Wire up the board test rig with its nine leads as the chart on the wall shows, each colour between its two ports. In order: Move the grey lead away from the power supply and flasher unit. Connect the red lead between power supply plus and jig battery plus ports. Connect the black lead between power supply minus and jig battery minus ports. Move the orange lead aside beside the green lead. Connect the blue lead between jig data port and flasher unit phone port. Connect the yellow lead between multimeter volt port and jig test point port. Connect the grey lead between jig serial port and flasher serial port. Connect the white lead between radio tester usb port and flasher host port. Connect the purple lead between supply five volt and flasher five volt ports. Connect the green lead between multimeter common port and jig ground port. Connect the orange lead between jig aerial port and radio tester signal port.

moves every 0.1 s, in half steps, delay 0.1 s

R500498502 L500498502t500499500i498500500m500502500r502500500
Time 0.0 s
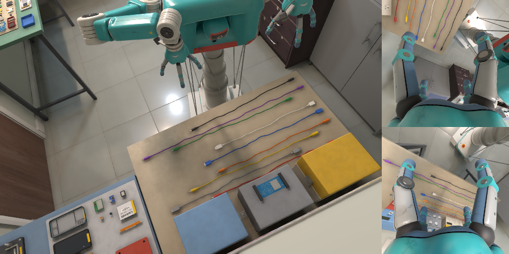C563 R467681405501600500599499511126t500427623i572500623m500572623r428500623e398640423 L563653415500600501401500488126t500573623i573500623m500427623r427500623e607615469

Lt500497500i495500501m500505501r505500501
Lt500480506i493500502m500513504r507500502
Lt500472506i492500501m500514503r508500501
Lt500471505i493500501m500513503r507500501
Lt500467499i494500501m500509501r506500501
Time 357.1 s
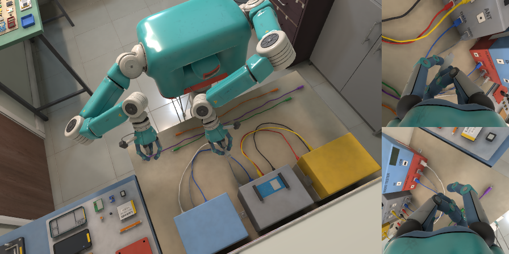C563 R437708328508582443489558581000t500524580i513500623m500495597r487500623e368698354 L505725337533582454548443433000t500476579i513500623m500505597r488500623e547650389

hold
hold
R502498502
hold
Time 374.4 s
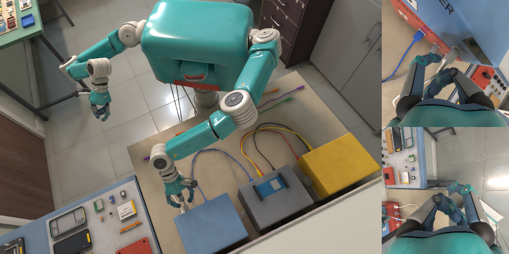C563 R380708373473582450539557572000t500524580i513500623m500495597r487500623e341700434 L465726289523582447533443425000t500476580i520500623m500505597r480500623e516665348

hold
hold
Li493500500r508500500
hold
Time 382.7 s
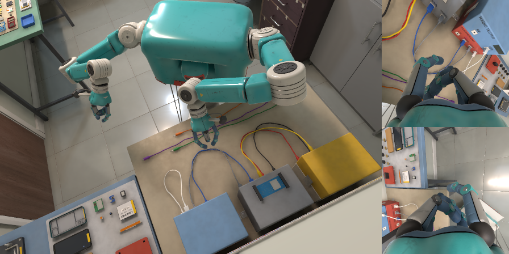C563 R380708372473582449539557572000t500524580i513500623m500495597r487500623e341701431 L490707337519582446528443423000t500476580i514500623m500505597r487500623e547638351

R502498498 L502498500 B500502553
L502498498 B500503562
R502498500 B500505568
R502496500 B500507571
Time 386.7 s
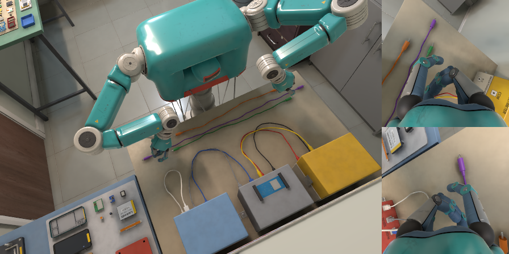C563 R432743340460582458557558559000t500524580i513500623m500495597r487500623e386688337 L577721402555582513580443520000t500476580i514500623m500505597r487500623e607645421

R496498514502522500500e513492494 L522540532500488500500e497488506
R494498511500516500500e507498497 L511534520e460442482
R495498509500514500500e506498499 L509528518500496500500e440426469
R497500510500514500500e507496497 L511528518500494500500e444446467
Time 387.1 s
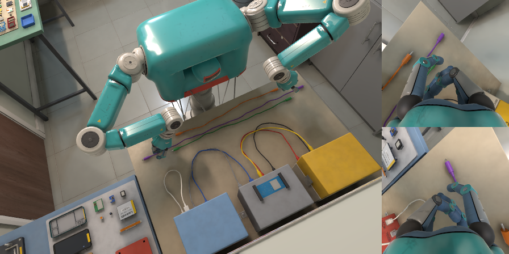C563 R431743344453582467567558547000t500524580i513500623m500495597r487500623e390685336 L583731411554582520577443528000t500476579i514500623m500505597r487500623e606642422

R499500510500516500500e507492497 L515534519500494500500e464480470
R498498512500518500500e507484495 L517542523500494500500e493516479
R496498512500518500500e507480495 L516544525500496500500e522544491
R497498510500516500500e505484497 L513534520500496500500e536550505
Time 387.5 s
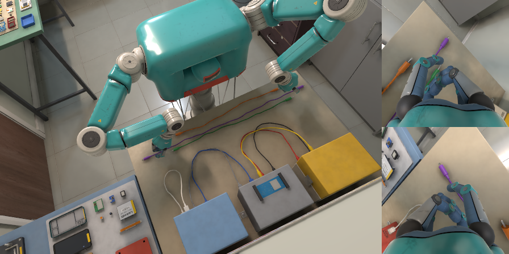C563 R430743346449582473572558538000t500524579i513500623m500495597r487500623e392683335 L586739415553582522575442531000t500476580i514500623m500505597r487500623e598637416

R497496508500510500500e502490498 L508520513e529538508
Re500498500
hold
hold
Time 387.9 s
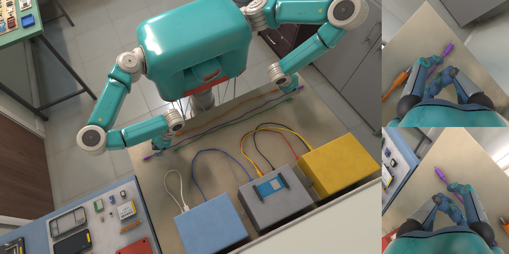C563 R429743347447582477575558532000t500524580i513500623m500495597r487500623e392681334 L588744418553582523575442533000t500476580i514500623m500505597r487500623e604644417

hold
R488500498e491484503 L509500507500494500500e514506514
R475502494e481468505 L518502513498488500500e528514530
R463502488e470464512 L530504517498482500500e538520546
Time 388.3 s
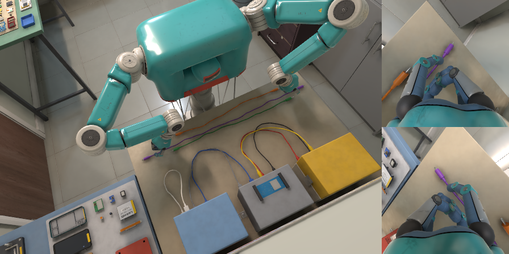C563 R429743347447582477575557532000t500524580i513500623m500495597r487500623e392680335 L588744418552582524575442533000t500476579i514500623m500505597r487500623e605645418

R457504487e463466515 L534506519500480500500e541524553
R467512491e472484512 L526512516500486500500e531526537
R483516495 L515516508e518524517
R492518497 L506516503e511524506
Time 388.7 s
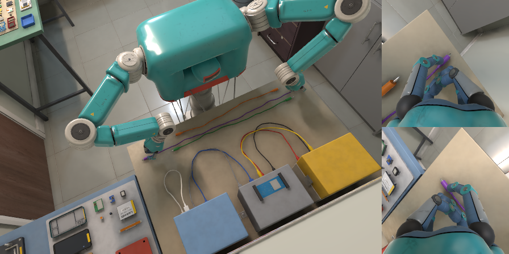C563 R421745345447582477575557532000t500524580i513500623m500495597r487500623e385673337 L595747422549582530569443544000t500476580i514500623m500505597r487500623e613650428

R496514499 L500514500e508522499
R500512502 L500512502e505520497
R500510502 L500510502e506522501
R500508502 L498508500e508522503
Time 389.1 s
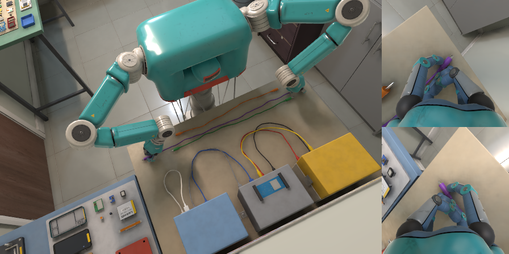C563 R420749344447582477575557532000t500524580i513500623m500495597r487500623e385676337 L595750423549582530569442544000t500476579i514500623m500505597r487500623e614654428

R500506502 L498506502e509514505
L500508502500500502500
Rr499500500 Li500500501
R502502500502498500500i500500501 Li500500502
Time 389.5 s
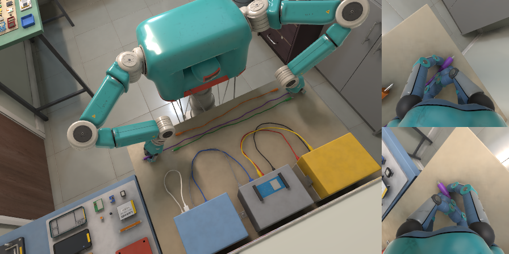C563 R419750344447582477575558532000t500524579i513500623m500495597r487500623e385676337 L595751423549582530569442544000t500476580i513500623m500505597r487500623e616657429

Ri501500501 Li499500502r500500501
Ri501500502
Ri502500502r500500501 Li492500500r508500500
Li485500491r515500491
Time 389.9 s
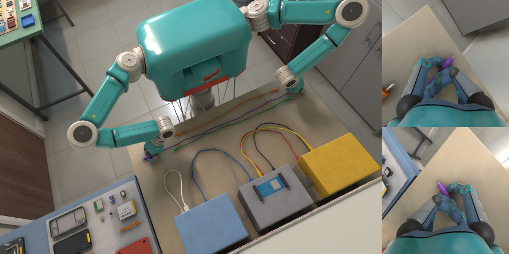C563 R419750344447582477575558533000t500524580i513500623m500495597r486500623e385676337 L595751423549582531569442544000t500476580i512500623m500505597r486500623e616657429

Lr515500491
Li487500491r512500492
Li489500494r510500495
Lr509500495
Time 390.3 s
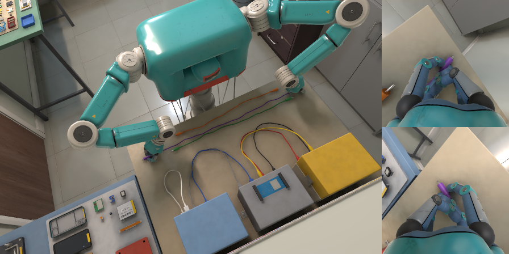C563 R420750344447582477575558533000t500524580i513500624m500495597r487500623e385676337 L595751423549582531569442543000t500476580i510500621m500505597r490500621e616657429

Li490500495r509500496
Lr508500496
hold
Li491499496
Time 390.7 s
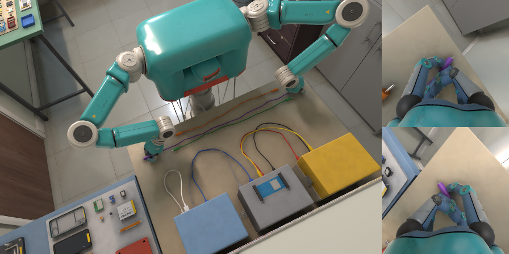C563 R420750344447582477575558533000t500524580i513500624m500495597r487500623e385676337 L595751423549582531569442543000t500476580i510500621m500505597r490500622e616657429

Li491499496
L500504498i492499496r507499497
Li492499496r507499497
Li489500496r510500497
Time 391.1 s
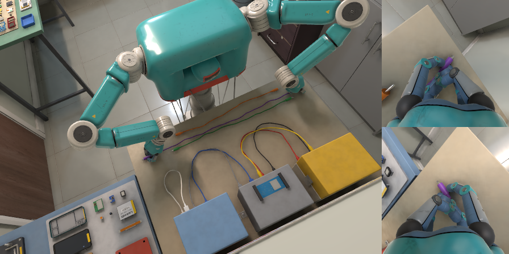C563 R420750344447582477575558533000t500524580i513500624m500495597r487500623e385676337 L595751423549582531569442543000t500476579i510500621m500505597r490500622e616657429

Li485500491r515500491
hold
Li485500490
Lr514500491
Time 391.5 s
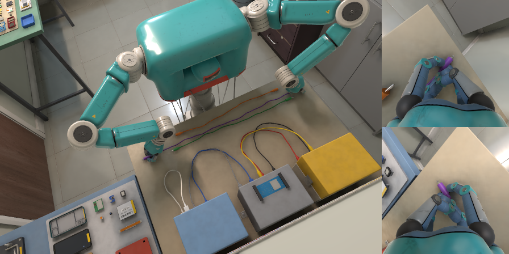C563 R420750344447582477575558533000t500524579i513500624m500495597r487500623e385676337 L595751423549582531569442543000t500476580i510500622m500505597r490500622e616657429

hold
hold
hold
hold
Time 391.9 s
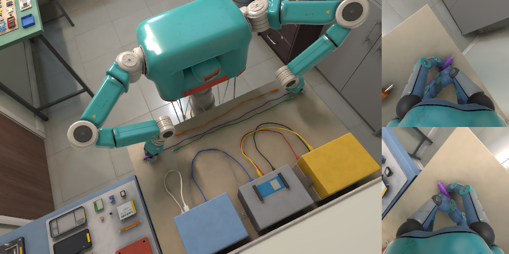C563 R420750344447582477575558533000t500524580i513500624m500495597r487500623e385676337 L595751423549582531569442544000t500476580i510500621m500505597r491500621e616657429

hold
R500504500 L498496500
R500506500 L498486500e508498515
L498476500e509500522
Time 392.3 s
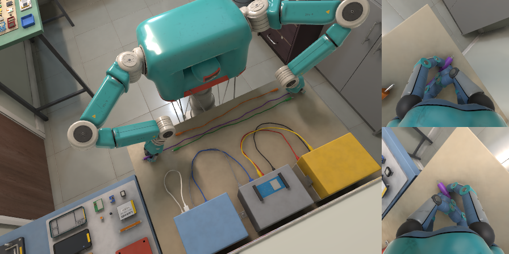C563 R420750344447581477575558533000t500524580i513500624m500495597r487500623e385676337 L595751423549582530569443544000t500476580i510500621m500505597r490500621e616657429

R500508500 L498474500e507494519
L498482500e502496510
Ri501500500r499500500
Ri501500499
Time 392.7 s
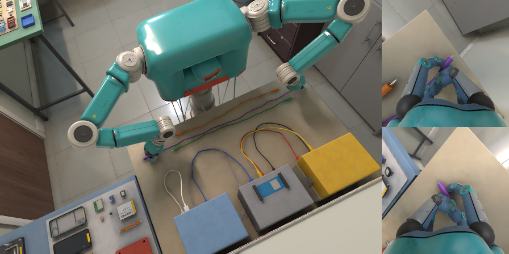C563 R420750344447581477574558533000t500524580i513500624m500495597r487500623e385677337 L595747423548582530569443544000t500476580i510500621m500505597r491500621e617656433

Ri502500499
Rr498500500
hold
Ri500500501r496500501 L500498498
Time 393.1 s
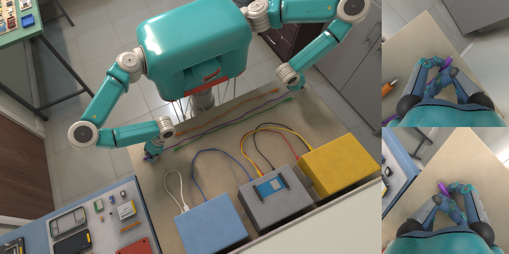C563 R419750344447581477574558533000t500524580i514500622m500495597r488500622e385677337 L595747423549582530569443544000t500476579i510500621m500505597r491500621e617656433

hold
hold
hold
Ri492500500r507500500
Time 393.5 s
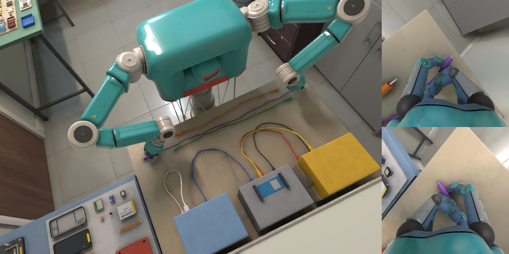C563 R419750344447581477574558533000t500524579i513500622m500495597r487500622e385677337 L595747422549582530569443544000t500476580i510500621m500505597r491500621e617656433

Ri486500492r514500493
Ri486500492
Ri491500494r509500494
Ri492501496r507501496
